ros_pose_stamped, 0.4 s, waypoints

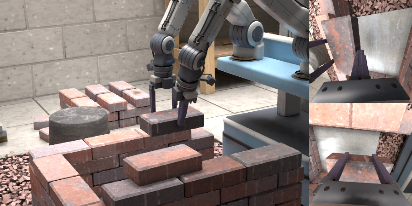R 695 -79 350, 1 -2 -100, -100 0 -1, 70. L 694 41 355, -1 -36 -93, 0 93 -36, 0. Camera 1441 1455 891, -40 -87 -28, -90 43 -4
right_pose: {position: {x: 0.6951, y: -0.0794, z: 0.3503}, orientation: {x: 0.708, y: -0.706, z: 0.010, w: 0.005}}
right_gripper: {position: 0.0698}
left_pose: {position: {x: 0.6944, y: 0.0410, z: 0.3549}, orientation: {x: 0.000, y: -0.983, z: 0.182, w: 0.004}}
left_gripper: {position: 0.0000}

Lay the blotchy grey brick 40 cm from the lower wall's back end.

right_pose: {position: {x: 0.7198, y: -0.1432, z: 0.3480}, orientation: {x: 0.705, y: -0.709, z: 0.007, w: 0.002}}
right_gripper: {position: 0.0700}
left_pose: {position: {x: 0.7162, y: -0.0441, z: 0.3565}, orientation: {x: -0.002, y: -0.979, z: 0.203, w: 0.003}}
left_gripper: {position: 0.0014}
